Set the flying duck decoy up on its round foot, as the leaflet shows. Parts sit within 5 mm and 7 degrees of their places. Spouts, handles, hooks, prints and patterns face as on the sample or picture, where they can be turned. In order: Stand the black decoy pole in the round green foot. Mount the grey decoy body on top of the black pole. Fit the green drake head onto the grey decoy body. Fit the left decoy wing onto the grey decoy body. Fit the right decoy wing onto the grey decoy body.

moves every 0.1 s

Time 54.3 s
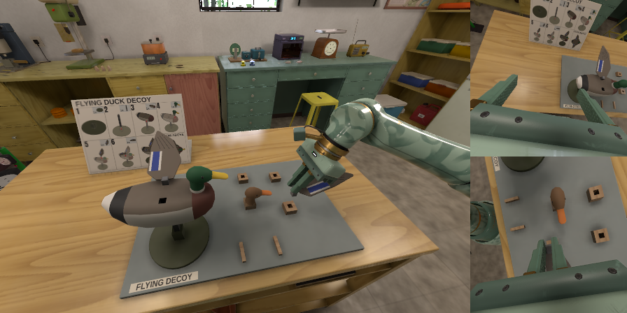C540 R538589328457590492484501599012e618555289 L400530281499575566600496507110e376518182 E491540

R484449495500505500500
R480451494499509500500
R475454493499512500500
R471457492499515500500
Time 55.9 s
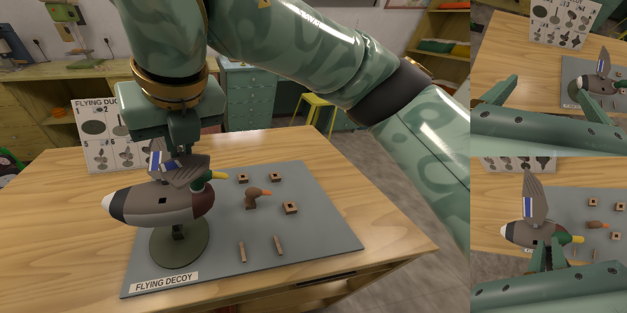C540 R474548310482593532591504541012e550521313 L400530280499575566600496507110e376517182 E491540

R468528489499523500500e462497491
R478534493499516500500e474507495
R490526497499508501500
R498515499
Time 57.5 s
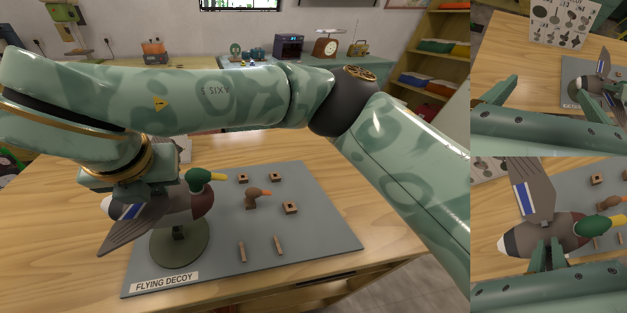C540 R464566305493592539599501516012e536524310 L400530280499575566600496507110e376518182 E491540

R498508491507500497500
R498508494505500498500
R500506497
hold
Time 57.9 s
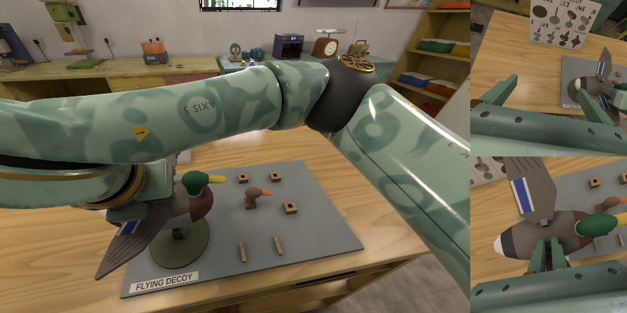C540 R463569303495589545599498516012e532521308 L400530280499575566600496507110e376518182 E491540

R501501499500500500500
R500500499
R500501499
R500504499500499500500
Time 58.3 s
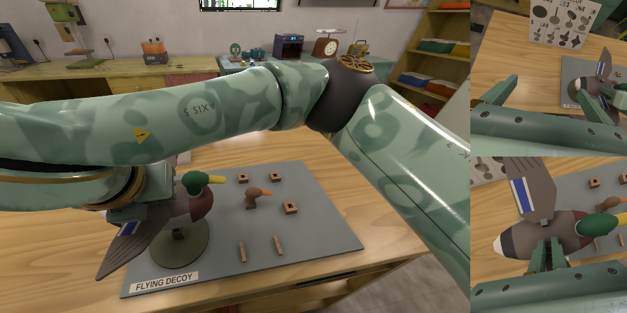C540 R463569303495589546599498516012e532521308 L400530280499575566600496507110e376518182 E491540

R501508498e501502501
R501506498500500501500e501499500
hold
R500504499
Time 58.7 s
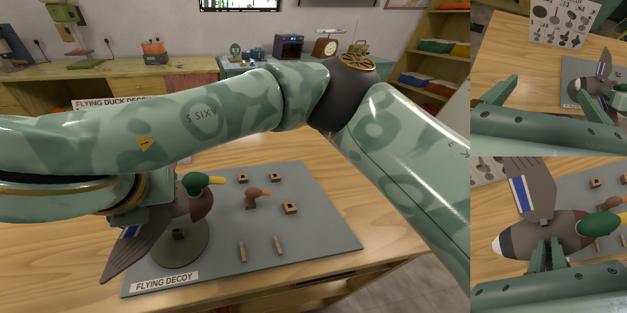C540 R463570303494588547599499516012e533520308 L400530281499575566600496507110e376518182 E491540

hold
hold
R499502501498500499500
R498500502498500498500
R497499503496500497500
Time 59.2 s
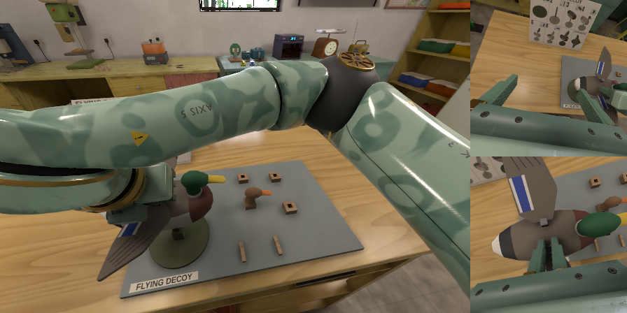C540 R463570304496589545599497516012e532520308 L400530281499575566600496507110e376518182 E491540

R496499504495500496500
R496500505495501496500
R497500504497501497500
R498500502
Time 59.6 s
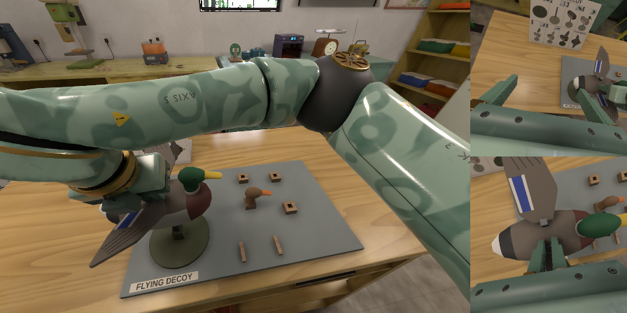C540 R462570305501592539599492515012e530520307 L400530281499575566600496507110e376518182 E491540

hold
hold
R500500502499500501510
R500500503498500501507
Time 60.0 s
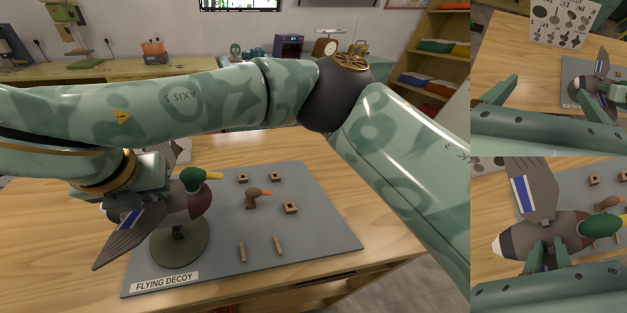C540 R462570306500592539599493515022e530520307 L400530281499575566600496507110e376518182 E491540

R501500502498500502500
R502499500500500502500
R503499499501500503500
R503498499501500503500
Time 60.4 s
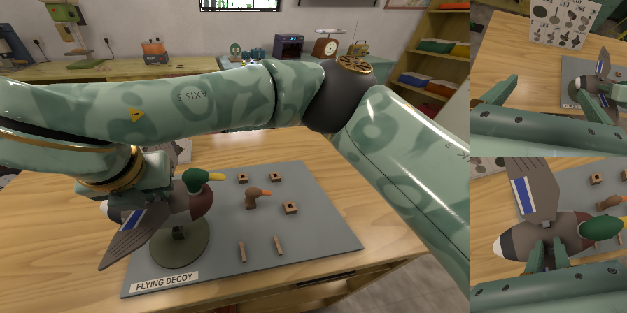C540 R462570306497592538599497516019e532521308 L400530281499575566600496507110e376518182 E491540

R502495498
R501489497
R501479495
R501470493500500500540
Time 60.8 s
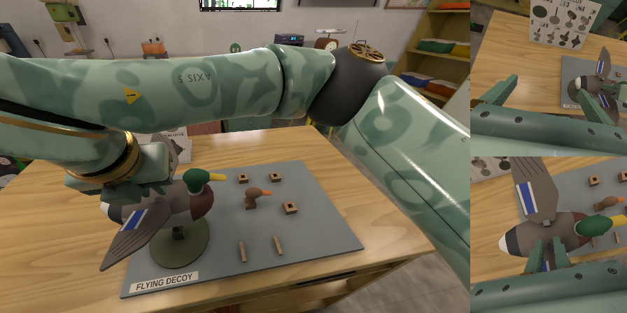C540 R463563304496592539599497516019e533518308 L400530281499575566600496507110e376518182 E491540

R502462488500500500540
R502456485500500500540
R502456484500500500518
R502459485
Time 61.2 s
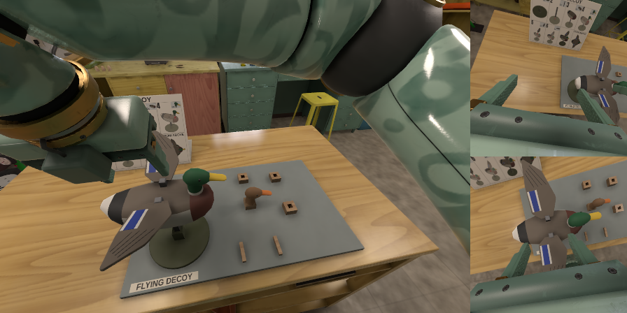C540 R463545299496592539599498516070e533506303 L400530281499575566600496507110e376518182 E491540

R501470489
R501482493e499490493
R501492497e499498498
hold
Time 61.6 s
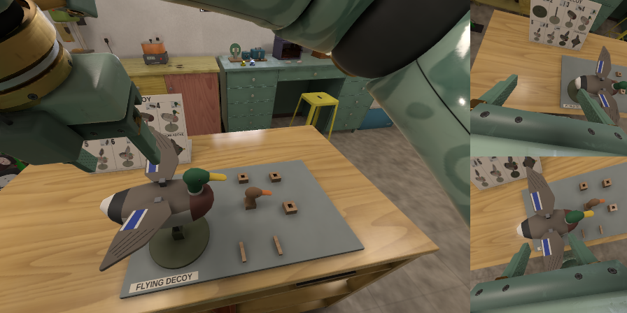C540 R464538296496592539599498516070e533500299 L400530280499575566600496506110e376518182 E491540

hold
hold
hold
hold
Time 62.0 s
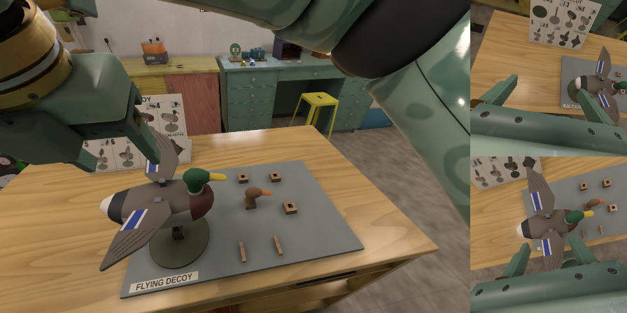C540 R464538296496592539599498515070e533500299 L400530280499575566600496507110e376518182 E491540

hold
hold
hold
hold
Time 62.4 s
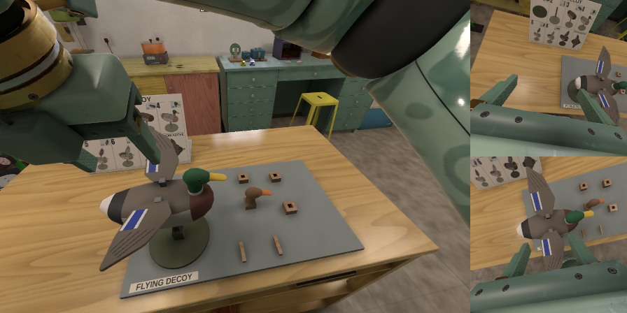C540 R464538296496592539599498515070e533500299 L400530280499575566600496507110e376518182 E491540

done
